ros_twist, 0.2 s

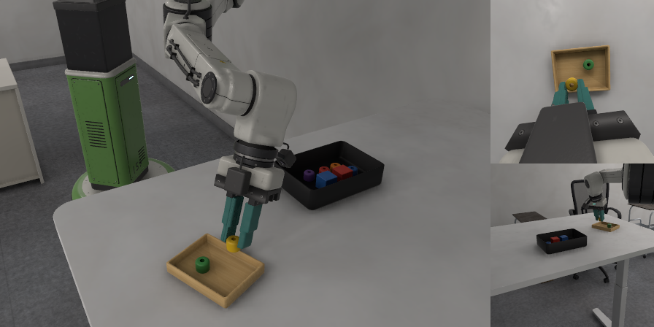R 553 -698 63, -12 -37 -92, -95 32 0, 21. Camera 704 -1230 516, -22 84 -50, 97 25 0

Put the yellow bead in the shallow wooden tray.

twist: {linear: {x: -0.002, y: -0.008, z: -0.020}, angular: {x: 0.05, y: -0.01, z: 0.00}}
gripper: {position: 0.014}
